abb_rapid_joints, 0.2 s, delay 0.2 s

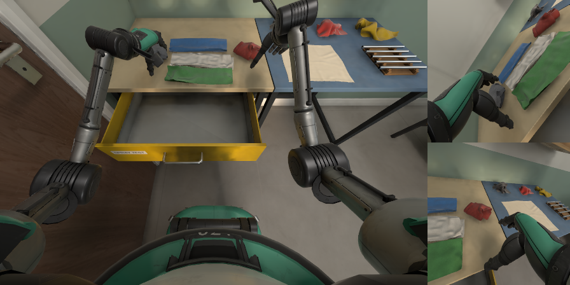R joints 51 5 -12 92 -5 -86 54, 685 -174 891, 28 27 -92, 79 -61 6, 96, tips 15 -12 123, 21 102 125, 4 106 125, -13 107 122, -28 103 103. L joints 43 23 -15 98 21 -62 -5, 684 210 882, 43 10 -90, -86 35 -38, 96, tips 15 12 123, 21 -104 125, 4 -106 126, -13 -107 122, -27 -101 104. Torso joints 177. Base. Head 0 50. Camera 160 0 1201, 47 0 -88, 0 -100 0
T_ROB_R: MoveAbsJ [50.6,4.7,-12.0,91.6,-5.4,-86.5,53.9], vmax, fine, tool0;
T_ROB_R: g_MoveTo 96.0;
T_ROB_R: Set_thumb [14.9,-12.4,122.6];
T_ROB_R: Set_index [20.8,102.2,125.3];
T_ROB_R: Set_middle [4.3,106.4,125.1];
T_ROB_R: Set_ring [-12.8,107.0,122.0];
T_ROB_R: Set_little [-28.1,103.4,102.8];
T_ROB_L: MoveAbsJ [43.3,22.7,-15.0,98.1,21.0,-61.9,-4.7], vmax, fine, tool0;
T_ROB_L: g_MoveTo 96.0;
T_ROB_L: Set_thumb [14.9,12.3,122.9];
T_ROB_L: Set_index [21.5,-104.0,124.8];
T_ROB_L: Set_middle [4.0,-106.1,125.7];
T_ROB_L: Set_ring [-12.8,-107.0,121.8];
T_ROB_L: Set_little [-26.8,-100.9,104.0];
Set_torso [177.3];
Set_base [0.0,0.0,0.0];
Set_head [0.1,49.9];

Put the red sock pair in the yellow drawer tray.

T_ROB_R: MoveAbsJ [50.7,4.7,-12.1,91.5,-5.4,-86.5,53.9], vmax, fine, tool0;
T_ROB_R: Set_thumb [14.8,-11.5,122.6];
T_ROB_R: Set_index [20.9,105.6,123.8];
T_ROB_R: Set_middle [4.5,106.2,125.0];
T_ROB_R: Set_ring [-12.7,107.0,122.0];
T_ROB_R: Set_little [-28.5,104.7,102.0];
T_ROB_L: MoveAbsJ [43.4,22.7,-15.0,98.0,21.1,-61.9,-4.8], vmax, fine, tool0;
T_ROB_L: g_MoveTo 95.9;
T_ROB_L: Set_thumb [14.9,12.5,123.4];
T_ROB_L: Set_index [21.5,-105.8,124.6];
T_ROB_L: Set_middle [4.0,-106.3,125.7];
T_ROB_L: Set_little [-27.6,-104.2,102.0];
Set_base [50.9,2.2,0.0];
